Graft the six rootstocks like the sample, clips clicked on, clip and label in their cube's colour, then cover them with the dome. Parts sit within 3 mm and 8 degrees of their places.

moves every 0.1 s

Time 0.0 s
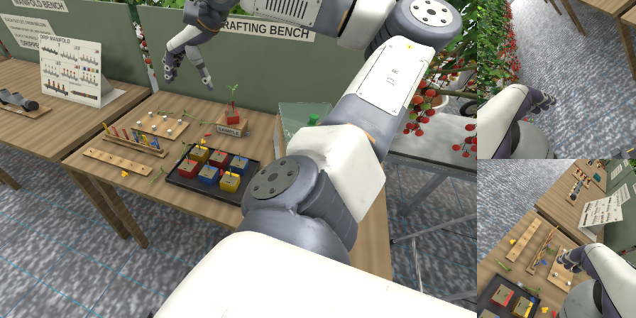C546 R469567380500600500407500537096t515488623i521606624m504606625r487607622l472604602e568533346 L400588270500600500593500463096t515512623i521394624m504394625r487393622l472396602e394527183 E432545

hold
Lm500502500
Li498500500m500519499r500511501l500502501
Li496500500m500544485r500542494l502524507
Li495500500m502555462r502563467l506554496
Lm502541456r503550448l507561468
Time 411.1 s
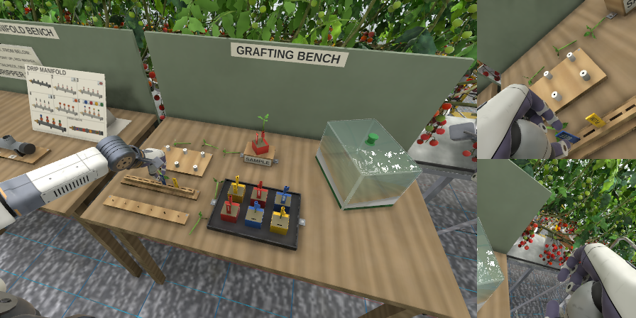C546 R622584325527592529563460567016t517525607i517569608m506543574r490540566l478539560e639568226 L432649376500600500474500403006t515468625i515438626m507457574r490460566l479461559e377587286 E515545

hold
Lt500494500i501507500
Lt500494499i501507499
L500499500t500495499
L500496500t500497499
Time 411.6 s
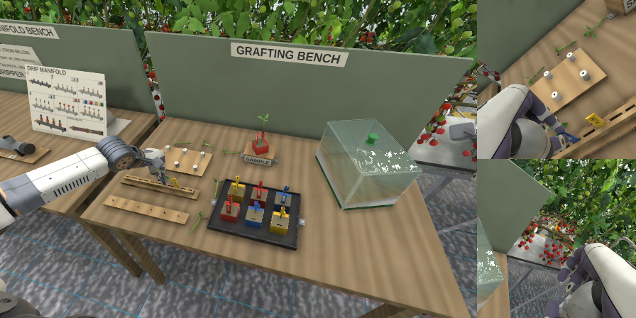C546 R622584325527592529563460567016t517525607i517569608m506543574r490540566l478539560e639568226 L432649375500600500474500403000t515461625i517447626m507457574r490460566l479461559e377587286 E515545

L500492500t500494498i501506498m500500497r500500498l500500498
L500488500r500500497
L500485500i501507498m500500497r500500497l500500497
L500484500m500500497r500500497
L500486500m500500497r500500497l501499498e497491501
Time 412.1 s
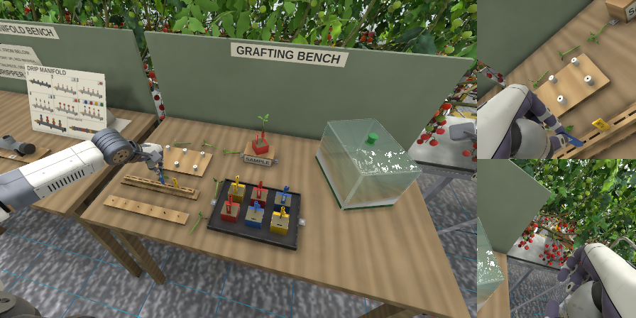C546 R622584325527592529563460567016t517525607i517569608m506543574r490540566l478539560e639568226 L432643376500600500475500403000t515460624i517447626m507457570r490460562l479461556e376585286 E515545

L501489500t501494498m500500497l500499498
L500492500
Lm500499498r500499499l500500499
hold
hold
L502494500r499499499
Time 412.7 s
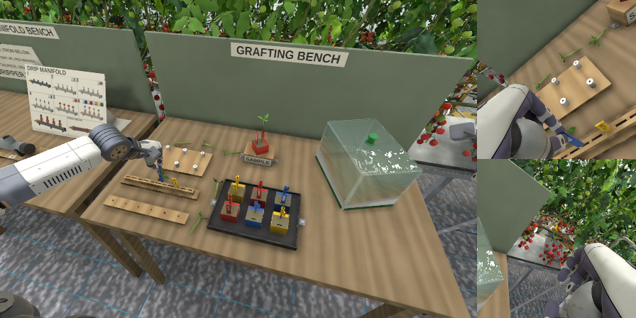C546 R622584325527592529563460567016t517525607i517569608m506543574r490540566l478539560e639568227 L432640376500600500474500403000t515460624i517447626m507456566r490459560l479460554e375583286 E515545

L505487498
L516476493497500501500
L527470487494500501500
L541467482493500502500
L551469477494500502500
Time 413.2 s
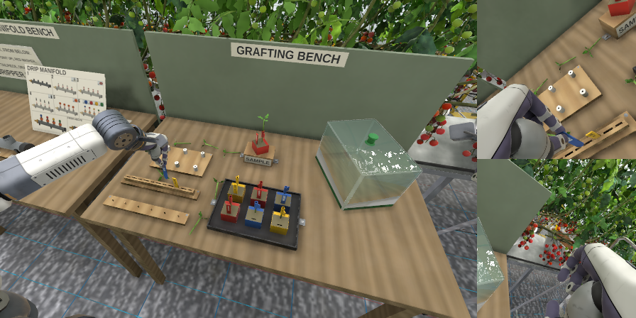C546 R622584325527592529563460567016t517525607i517569608m506543574r490540566l478539560e640568227 L441629371499600495475495403000t515460624i517447626m507456566r490459559l478460554e378583290 E515545

L559474473495499503500
L560480471
L561486470499498502500
L562492469500498502500e541519531
L562497469502497501500e545520529
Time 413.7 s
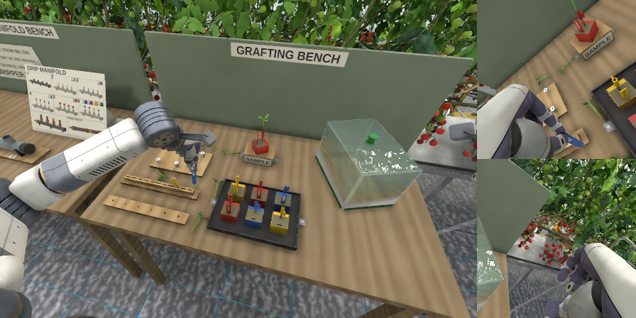C546 R622584325527592529563460567016t517525607i517569608m506543574r490540566l478539560e639568227 L467620359496599491477490403000t515460624i517447626m507456566r490459559l478460554e393592304 E515545

L562501470503497500500e549521526
L562508469505496499500e552525520
L560513470506496498500e553525514
L557521470508495497500e550528506
L552527472508495495500e545529498
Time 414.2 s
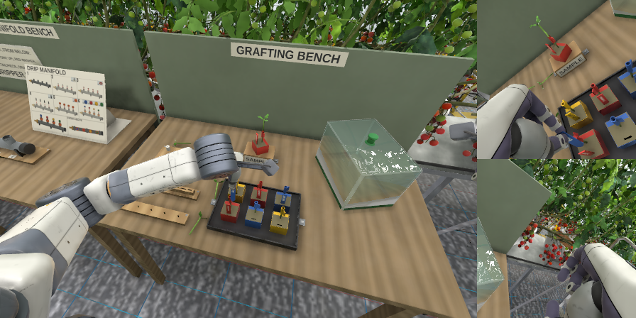C546 R622584325527592529563460567016t517525607i517569608m506543574r490540566l478539560e639568227 L499624343497600500484499401000t515460624i517447626m507456566r490459559l478460554e417603313 E515545

L539530478508495495500e531525493
L526530485506496496500
L514525493504498497500
L506518497
L501510499
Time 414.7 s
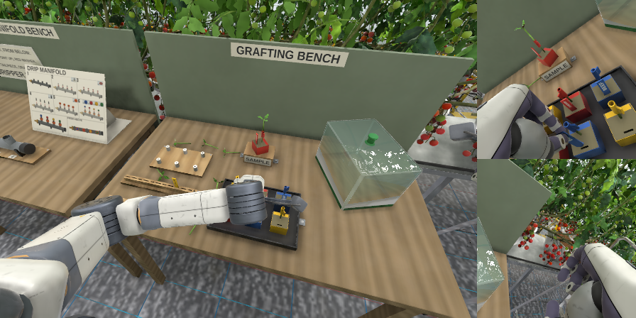C546 R622584325527592529563460567016t517525607i517569608m506543574r490540566l478539560e639568227 L511636337503600508489509401000t515460624i517447626m507456566r490459559l478460554e426612309 E515545

hold
hold
hold
L500500501501501501500
L500501502501502501500
L500502501501502501500
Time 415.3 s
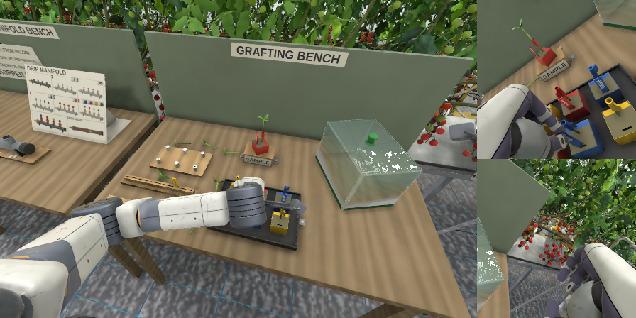C546 R622584325527592529563460567016t517525607i517569608m506543574r490540566l478539560e639568226 L511638337503600509488509401000t515460624i517447626m507456566r490459559l478460554e426613309 E515545

L499502501
L499503500
L500503500
L500504500
L501504500
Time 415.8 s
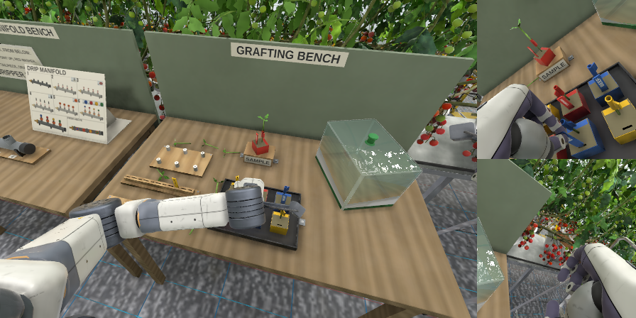C546 R622584325527592529563460567016t517525607i517569608m506543574r490540566l478539560e639568226 L511639337502600510487510401000t515460624i517447626m507456566r490459559l478460554e425613309 E515545

L500504500
hold
hold
hold
L500503500
L500506500
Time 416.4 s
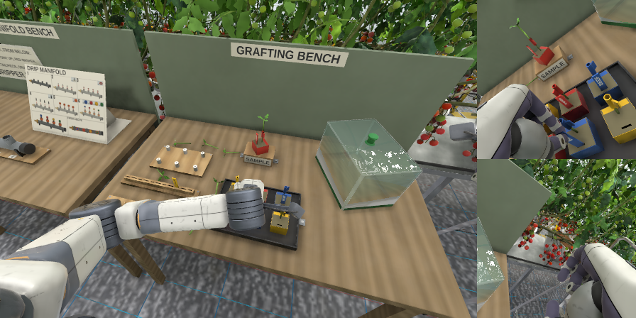C546 R622584325527592529563460567016t517525607i517569608m506543574r490540566l478539560e639568226 L511640337502600510487510401000t515460624i517447626m507456566r490459559l478460554e425613308 E515545

L500508500t502494499
L500507500
L500506500
L500504500
hold
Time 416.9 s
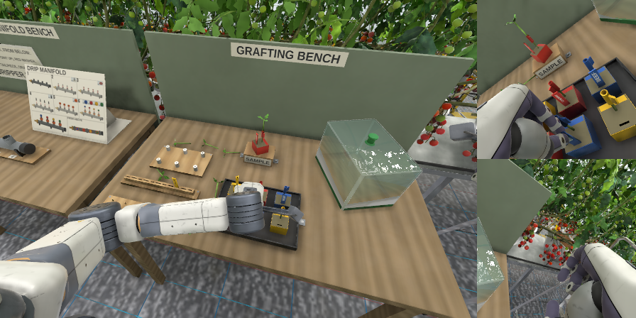C546 R622584325527592529563460567016t517525607i517569608m506543574r490540566l478539560e639568227 L511644337502600509487510401000t516460625i517447626m507456566r490459559l478460554e425614307 E515545

hold
hold
Lt501497499i501503499
Lt500501500i500501500
Lt500502500i500498500
Lt500504500i499496500
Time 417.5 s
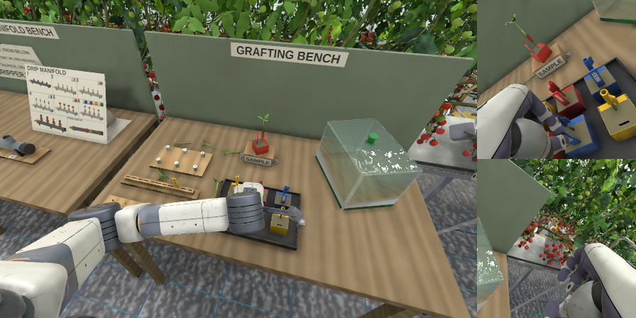C546 R622584325527592529563460567016t517525607i517569608m506543574r490540566l478539560e639568226 L511644337502600509487510401000t516462625i517446626m507456566r490459559l478460554e424614307 E515545

Lt500508500i499490500m500500502r500500502l500500501
Lt500506499i499492499m500501505r500501504l500500502
L500500500r500501505
Lt499500500i499492501m500501505r500501504l500500502
L500498501m500500502r500500502
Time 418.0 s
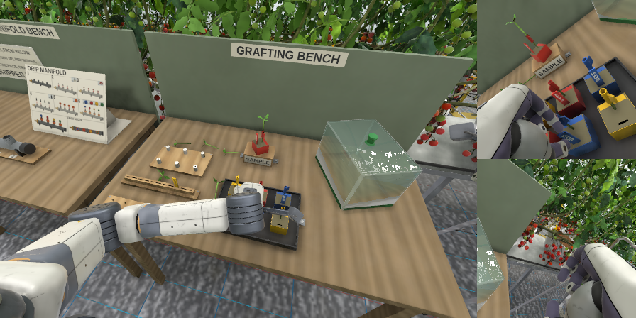C545 R622584325527592529563460567016t517525607i517569608m506543574r490540566l478539560e640568227 L511644337502600510487510401004t515468624i516443624m507457572r490460564l478460556e425614307 E515545

L500494500i498492502m500500502r500500502l500500502
L499487499i498492502
L497480498i498493502m499500501
L489476501500501500500l501500501e491489507
L477477507499502500500i500502500m500500501e478484505
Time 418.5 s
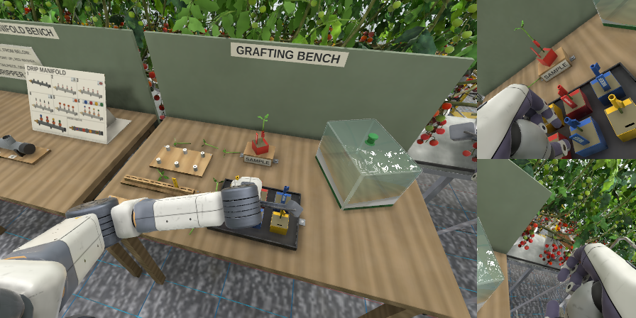C546 R622584325527592529563460567016t517525607i517569608m506543574r490540566l478539560e639568226 L508636336502600510486510401008t515468625i515434627m506457574r490460566l478460558e424612309 E515545

L463481516498502501500i501505499l501501501e461479501
L450486525497503501500e449475494
L443492531497503501500e441471487
L440495533498503500500e440468482
L440497534498503500500
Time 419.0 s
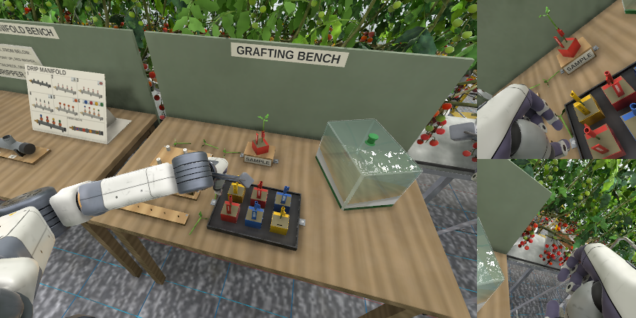C546 R622584325527592529563460567016t517525607i517569608m506543574r490540566l478539560e640568226 L487631347502600506482506402005t515468625i516439626m507457574r490460566l479461559e401600305 E515545

L441499534498503501500
L441501534498503501500
L440503535498503501500
L443506533498503500500
L447510531498502500500
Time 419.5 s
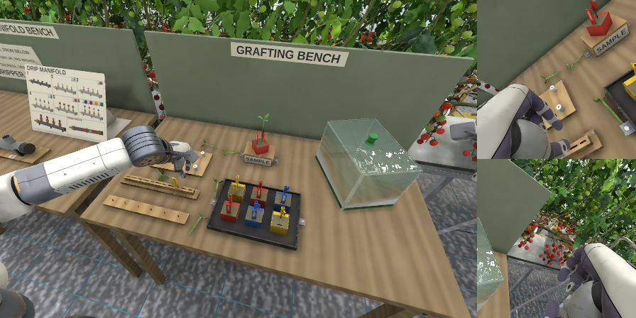C546 R622584325527592529563460567016t517525607i517569608m506543574r490540566l478539560e639568226 L459631364501600502477502403005t515468625i516439626m507457574r490460566l479461559e381585295 E515545

L457513525498502501500
L470516518
L484516510
L493515504500501500500
L497510501
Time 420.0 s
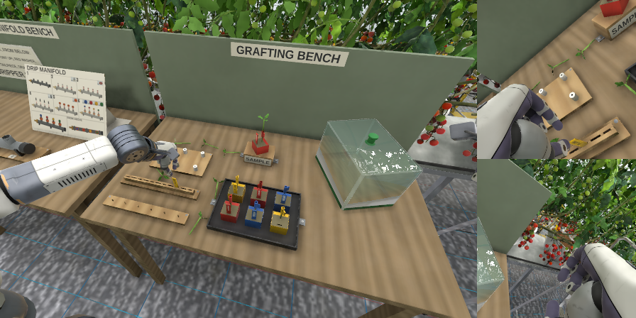C546 R622584325527592529563460567016t517525607i517569608m506543574r490540566l478539560e639568226 L445639372500600500474500403005t515468625i516439626m507457574r490460566l479461559e378583291 E515545

hold
L500502500
hold
hold
L499503500
L499506500500499500500
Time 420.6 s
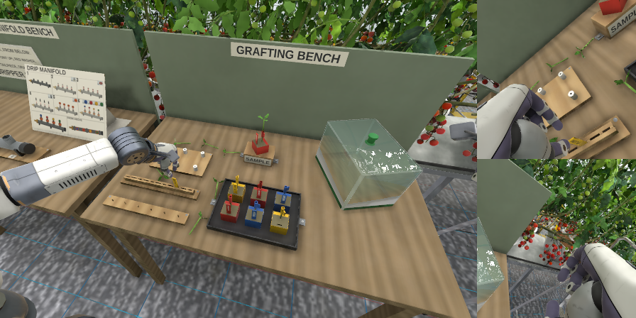C546 R622584325527592529563460567016t517525607i517569608m506543574r490540566l478539560e639568227 L445640372500600500474500403005t515468625i516439626m507457574r490460566l479461559e378583291 E515545

L498509501
L499510501
L498510501
L499511500e501500501
L499510500
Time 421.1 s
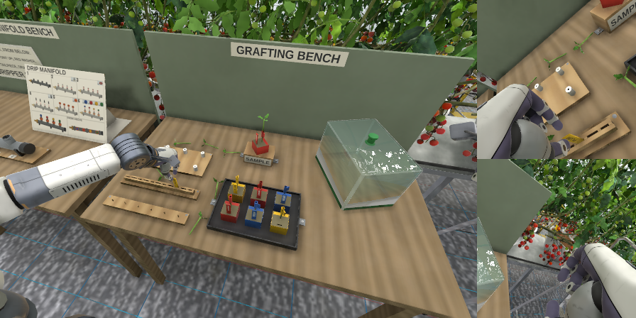C546 R622584325527592529563460567016t517525607i517569608m506543574r490540566l478539560e639568227 L444645372500600500475500403005t515468625i516439626m507457574r490460566l479461559e378585291 E515545

L500510500
L500509500
L501507500
L500505500
L500504500
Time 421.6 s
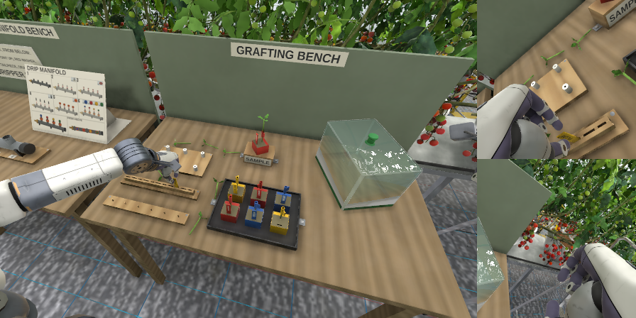C546 R622584325527592529563460567016t517525607i517569608m506543574r490540566l478539560e639568226 L444648372500600500475500403005t515468625i516439626m507457574r490460566l479461559e379586291 E515545

hold
hold
L500500500
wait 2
Lt500494500i500505500
hold
Lt500494500i500506500
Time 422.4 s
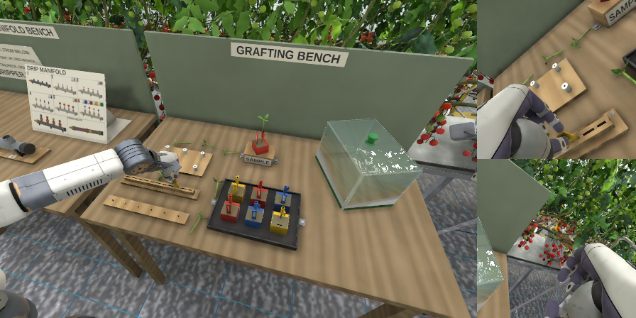C546 R622584325527592529563460567016t517525607i517569608m506543574r490540566l478539560e639568227 L444649372500600500475500403000t515464625i516442626m507457574r490460566l479461559e379586291 E515545

Lt500494500i501506500
L500499500t500495500i501506500
L500496500t501494498i501506498m500500499r500500499
L500493500t501492497i501507497m500500497r500500497l500500498
L500488500
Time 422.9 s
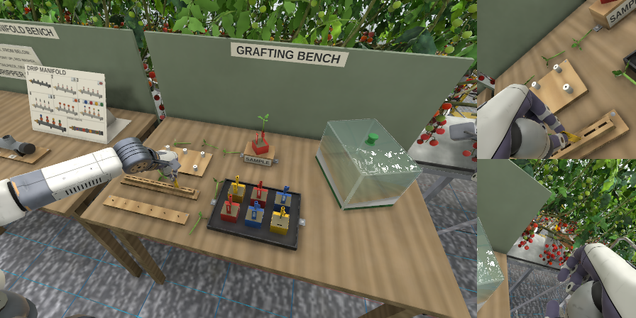C546 R622584325527592529563460567016t517525607i517569608m506543574r490540566l478539560e639568226 L444647372500600500475500403000t515459625i516446626m507456573r490460564l479461558e379585291 E515545

L500485500t501492498i501507498m500500497r500500497l501500497
L500483500m500500497r500500497
L500485500m500500497l500499498
L500488500
L500493500m500500497r500499498l500499498
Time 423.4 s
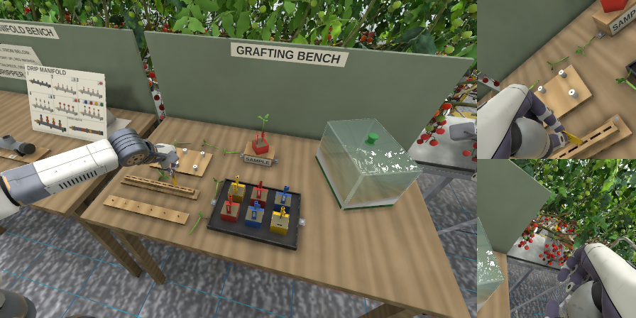C546 R622584325527592529563460567016t517525607i517569608m506543574r490540566l478539560e639568227 L444641372500600500475500403000t515459625i516446626m507456569r490460561l478460555e378583291 E515545

L500497500
hold
hold
L502493499r500499499
L506486497
L518474492497499500500
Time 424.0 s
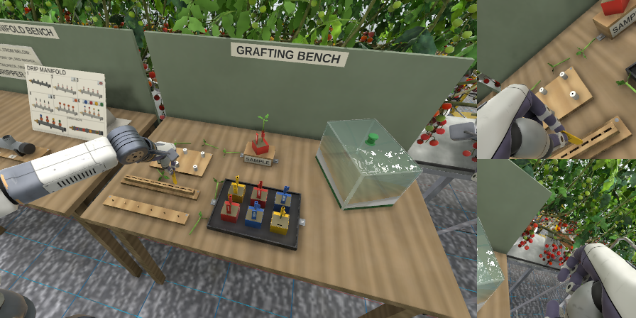C546 R622584325527592529563460567016t517525607i517569608m506543574r490540566l478539560e640568226 L445638371500600500475500403000t515459625i516446626m507456566r490459559l479459554e378582291 E515545

L532468486495499501500
L547466480494500501500
L556470475495500501500
L562476472496500501500e537514534
L564482471497499501500e542515535
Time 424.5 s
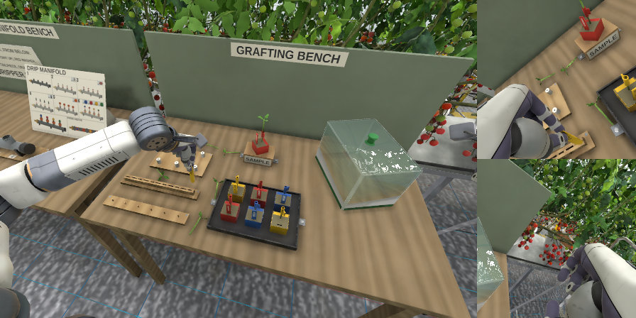C546 R622584325527592529563460567016t517525607i517569608m506543574r490540566l478539560e639568227 L467624361499600492476492403000t515459625i516446626m507456566r490459559l479459554e388586302 E515545

L564487471498499501500e547516534
L566491469499499501500e554517533
L566496469501499501500
L565501469502499501500
L565507469503499500500
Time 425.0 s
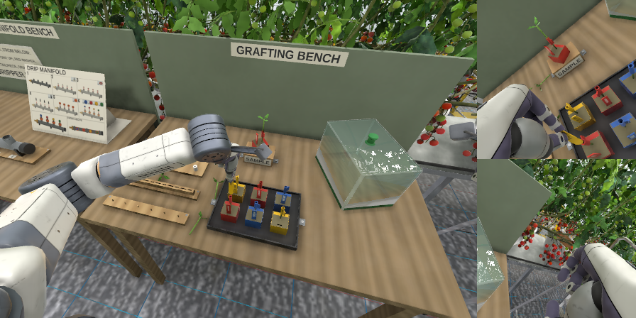C546 R622584325527592529563460567016t517525607i517569608m506543574r490540566l478539560e639568227 L498620347497600492478492403000t515459625i516446626m507456566r490459559l479459554e414594317 E515545

L565512469504498499500
L561520470506497498500e559519505
L557526472507497497500e553519498
L545530478507498497500e539518493
L531530484505498497500e525517491
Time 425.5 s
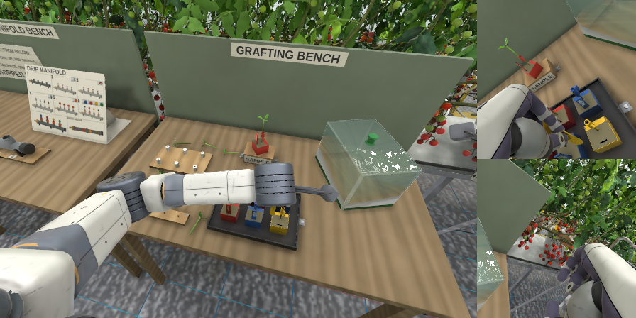C546 R622584325527592529563460567016t517525607i517569608m506543574r490540566l478539560e639568227 L526630334500600502482502402000t515459625i516446626m507456566r490459559l479459554e441604319 E515545

L517526491503499498500
L508519496
L502511499
L500504499500500499500
hold
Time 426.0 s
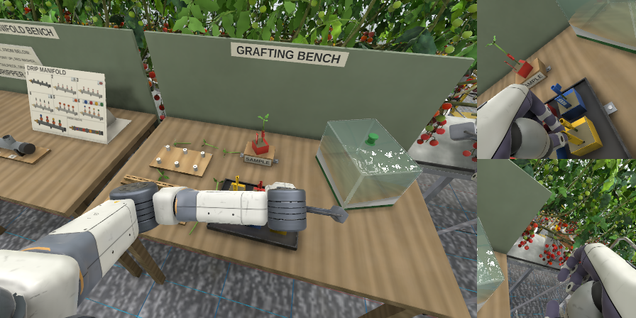C546 R622584325527592529563460567016t517525607i517569608m506543574r490540566l478539560e639568226 L531638331502600504483505402000t515459625i516446626m507456566r490459559l479459554e444608316 E515545

hold
hold
L500501501501500501500
hold
L500502501501499501500
L499502501
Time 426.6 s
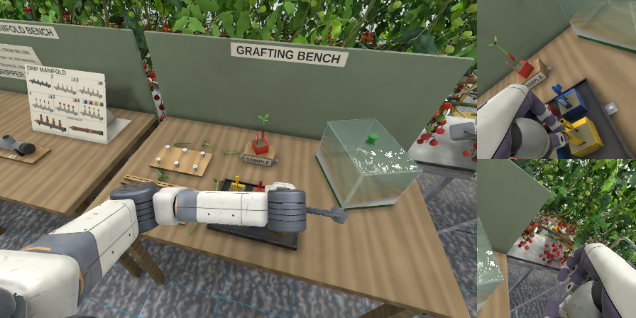C546 R622584325527592529563460567016t517525607i517569608m506543574r490540566l478539560e639568226 L531638331502600505483506402000t515459625i516446626m507456566r490459559l479459554e444608316 E515545

L500503500
L500504500
L500505500
L500505500
hold
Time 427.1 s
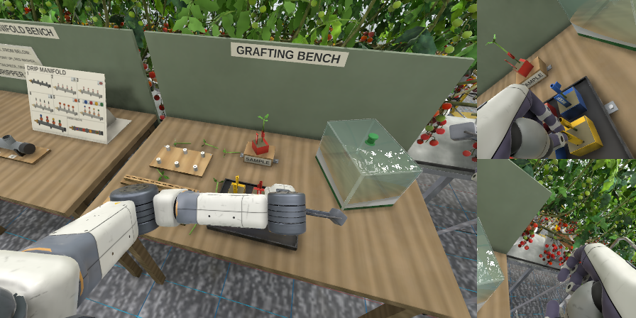C546 R622584325527592529563460567016t517525607i517569608m506543574r490540566l478539560e639568226 L530640332502600506484506401000t515459625i516446626m507456566r490459559l479459554e444608316 E515545

hold
hold
L500503500
L500506500
L500508500
L500507500
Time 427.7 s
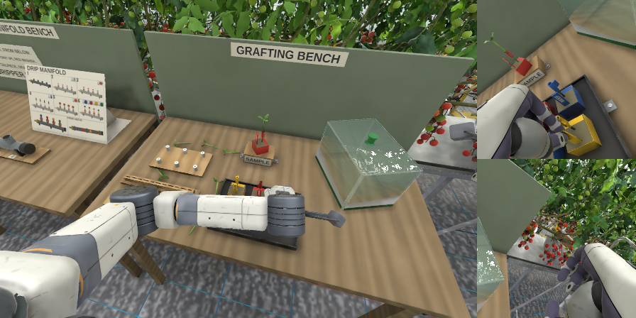C546 R622584325527592529563460567016t517525607i517569608m506543574r490540566l478539560e639568227 L531642332502600506484506401000t515459625i516446626m507456566r490459559l479459554e444609315 E515545

L500506500
L500504500
hold
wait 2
Lt501496499i501504499
Lt499500500i500501500
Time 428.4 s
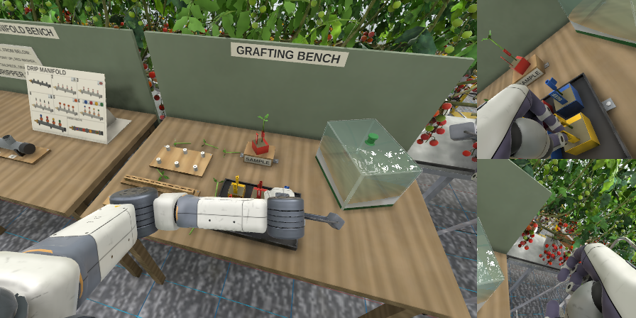C546 R622584325527592529563460567016t517525607i517569608m506543574r490540566l478539560e639568226 L531644331502600506484506401000t515459625i516445626m507456566r490459559l479459554e444610315 E515545

Lt500502500i500498500
Lt500504500i499496500
Lt500509499i498488500m500500502r500500502l500500501
Lt501508499i499489498m500500505r500502503l500500503
Lt500505499i499493499m500500506r500502503
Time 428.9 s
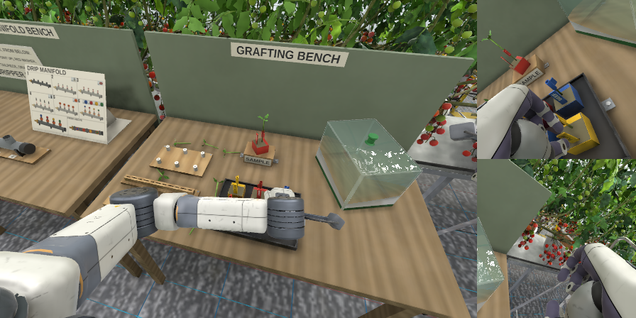C545 R622584325527592529563460567016t517525607i517569608m506543574r490540566l478539560e640568227 L531643331502600506484506402004t515468624i516442624m507457570r490460561l478459555e444610315 E515545

Lt500501500i499495499m500500502r500501503
L500498502i499495501m500500502l500500502
L499494501i499495501m500500502r500500502
L498486499i499494502r500500502
L497479497500501500500l500501501
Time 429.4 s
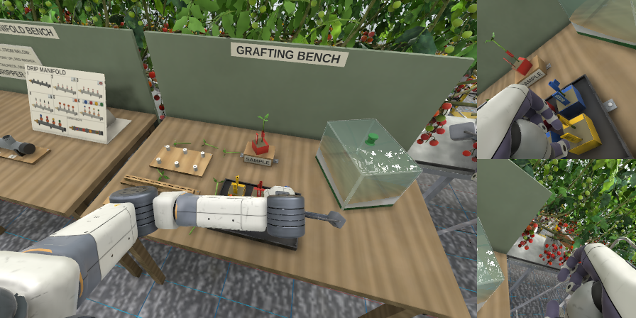C546 R622584325527592529563460567016t517525607i517569608m506543574r490540566l478539560e639568226 L530640331502600506484506401006t515468624i515437625m507457574r490460565l478460558e444609315 E515545

L493475498498504501500i500499501r500499502l501501502e497488508
L487476503496506504500i500502500e490484511
L480480511494509506500
L474485517492511507500
L468489523491513507500i500501500
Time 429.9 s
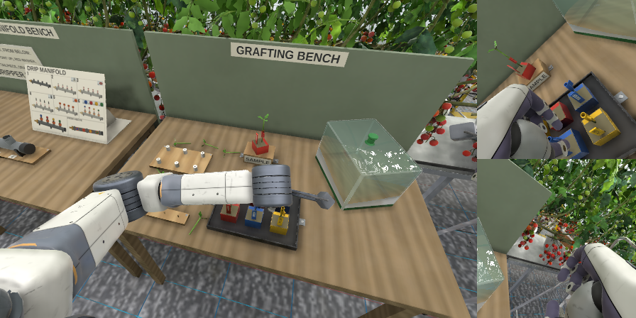C546 R622584325527592529563460567016t517525607i517569608m506543574r490540566l478539560e639568227 L523631334495600499473498404006t515468624i515438626m507457574r490460566l479460560e438603319 E515545

L466493525491514508500
L464495527491514508500
L465496527491514508500
L468497526492513507500e474481502
L472498523493512507500
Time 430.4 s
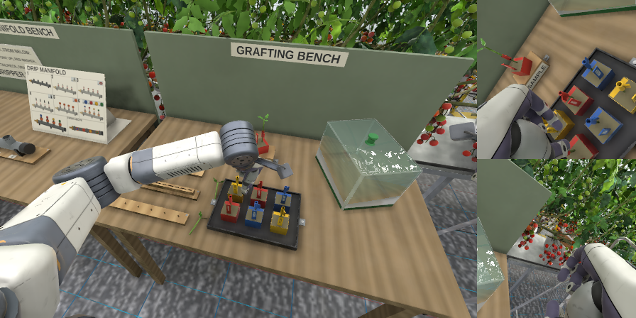C546 R622584325527592529563460567016t517525607i517569608m506543574r490540566l478539560e640568226 L506628345481597487453479414006t515468624i515438626m507457574r490460566l479460560e423594321 E515545

L477499518494510506500
L485499512495508505500
L492499506496505503500
L496500503
hold
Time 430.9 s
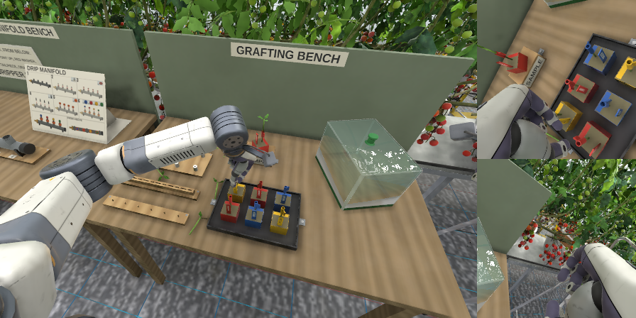C546 R622584325527592529563460567016t517525607i517569608m506543574r490540566l478539560e639568226 L499628351473595482445469422006t515468624i515438626m507457574r490460566l479460560e419590321 E515545

hold
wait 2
Lt500504501i499494501
Lt500518502i499479502
Lt500533501i499465500
Lt501537498i500464497
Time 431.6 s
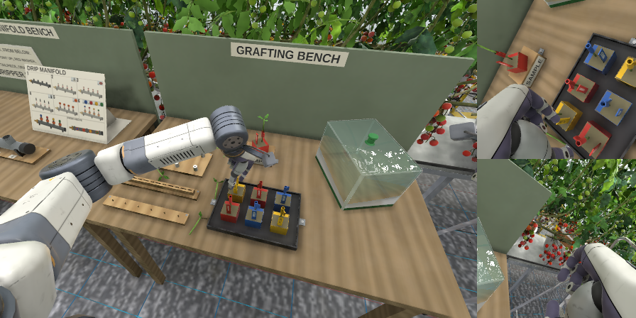C546 R622584325527592529563460567016t517525607i517569608m506543574r490540566l478539560e639568227 L499628351473595482446470422033t515485627i514417628m507457574r490460566l479460560e419590321 E515545

Lt501528496
Li501490497
hold
hold
hold
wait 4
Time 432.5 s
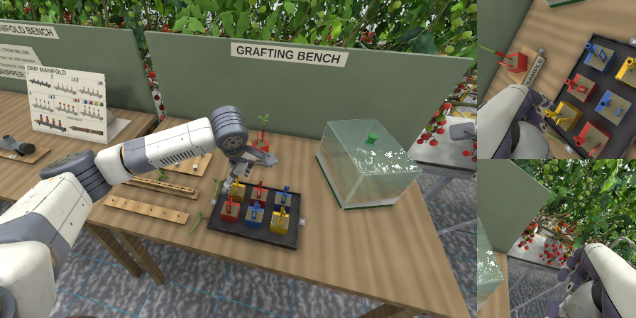C546 R622584325527592529563460567016t517525607i517569608m506543574r490540566l478539560e639568226 L499628351473595482445470422071t515512623i515397625m507457574r490460566l479460560e419590321 E515545

L498496501t500496502i500502501
L495492503501501500500t500484501i500512501
L486492508503505500500t500484500
L475495513506510499500t500488500i500511496
L460503521508514498500i500510488
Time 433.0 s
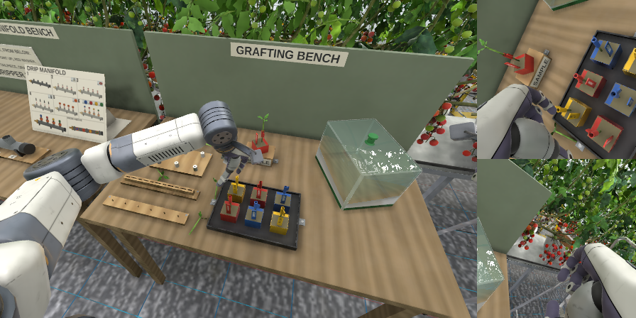C546 R622584325527592529563460567016t517525607i517569608m506543574r490540566l478539560e639568226 L494625354472595488441473424049t515497626i515410625m507457574r490460566l479460560e414588320 E515545

L449509527509516498500i501512483
L442515532509516498500t500501497i501510486
L440517533509516498500t500495493i501510493
L440519533509516498500t501490486i501510499e458487470
L442520532509515499500t500490484i501512500e465486473
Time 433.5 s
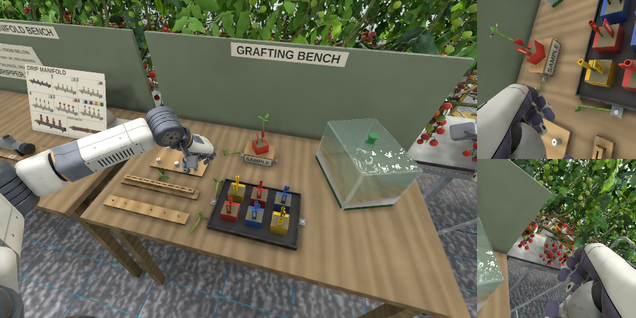C546 R622584325527592529563460567016t517525607i517569608m506543574r490540566l478539560e640568226 L465633371475596511420486442029t516487615i517430608m507457574r490460566l479460560e392584307 E515545

L441522532509515499500t500491488i500505500
L442523532509515498500t501491495i501505500
L442524532509515498500t501490498i500503500
L443525532509516498500t501489500
L445527530509516499500t501490500
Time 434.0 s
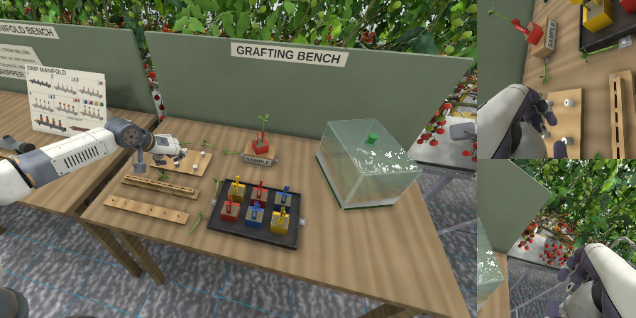C546 R622584325527592529563460567016t517525607i517569608m506543574r490540566l478539560e640568226 L440643385482594528409494459013t517474607i518437608m507457574r490460566l479460560e382581297 E515545

L449529528510516499500t500501499i501503499r500500499l500500499
L461528521508513499500t500501500i500501500l500501500
L474525514506510499500t500499500
L487520508504506499500
L495516503502503500500t500500499
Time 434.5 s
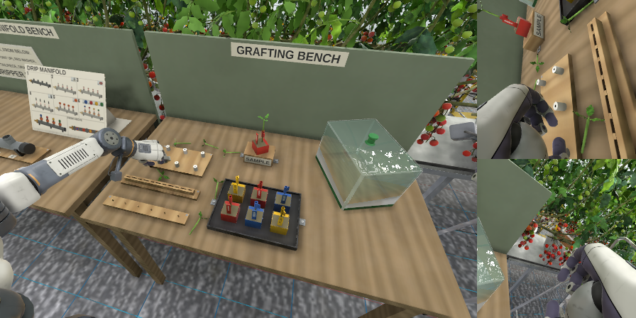C546 R622584325527592529563460567016t517525607i517569608m506543574r490540566l478539560e640568226 L423656395491591541403501478007t517469607i518438608m507457574r490460566l479461560e384588297 E515545

L499509501t500498500r500500501
hold
Lt500498500
hold
hold
L500498500t499512501i498488500
